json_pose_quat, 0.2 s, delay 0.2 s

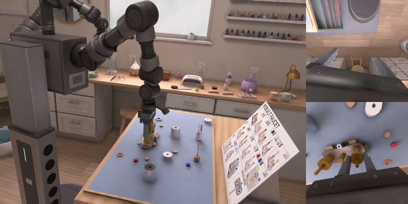R 35 -594 76, 0 1 -100, -98 -21 0, 36. L 456 -20 299, 0 0 -100, 0 100 0, 110. Base. Camera -862 -1024 619, 85 39 -36, 44 -90 6
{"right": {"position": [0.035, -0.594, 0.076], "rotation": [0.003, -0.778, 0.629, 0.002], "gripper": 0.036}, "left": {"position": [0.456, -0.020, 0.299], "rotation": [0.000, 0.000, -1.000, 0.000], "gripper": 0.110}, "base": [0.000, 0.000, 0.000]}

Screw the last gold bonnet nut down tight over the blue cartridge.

{"right": {"position": [0.036, -0.594, 0.077], "rotation": [0.002, -0.432, 0.902, 0.000], "gripper": 0.027}}
